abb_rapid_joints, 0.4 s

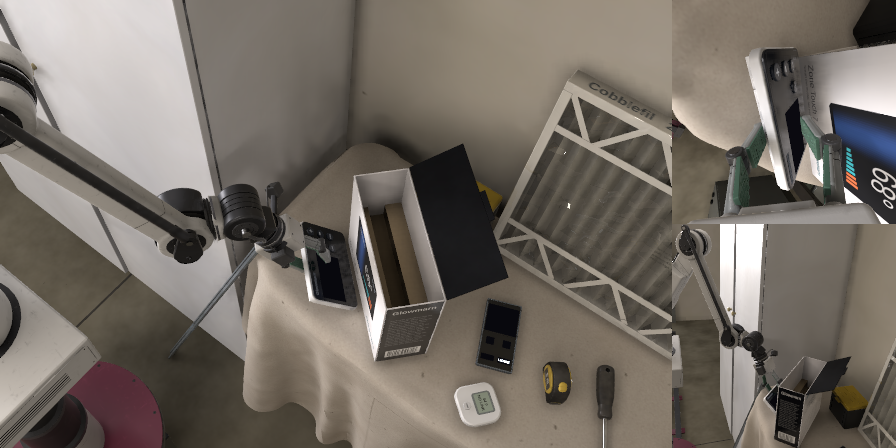R joints 37 33 155 -3 60 -84, 538 -400 984, 37 -34 -86, 63 -59 50, 43. Torso joints 422. Camera 19 -809 2233, 42 29 -86, 61 -79 3
MoveAbsJ [37.2,33.0,154.5,-2.9,59.9,-83.7], vmax, fine, tool0;
g_MoveTo 43.0;
Set_torso [421.8];

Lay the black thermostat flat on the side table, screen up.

MoveAbsJ [37.2,36.9,160.4,-2.9,60.0,-83.7], vmax, fine, tool0;
g_MoveTo 47.5;
